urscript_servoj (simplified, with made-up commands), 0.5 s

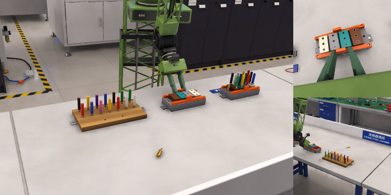R joints 3 60 134 -16 -56 -6, 765 20 40, 64 20 -75, 30 -95 0, 34. Torso joints 815. Base. Camera 1832 -333 583, -87 17 -46, 16 98 6
servoj([0.0505, 1.0535, 2.3420, -0.2831, -0.9712, -0.1109])
rq_move(171)
set_torso([0.815])
set_base([0.000, 0.000, 0.0000])

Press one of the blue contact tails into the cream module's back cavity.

servoj([0.0477, 0.9872, 2.3599, -0.2892, -0.9237, -0.0951])
rq_move(170)
set_base([0.000, 0.000, 0.0005])
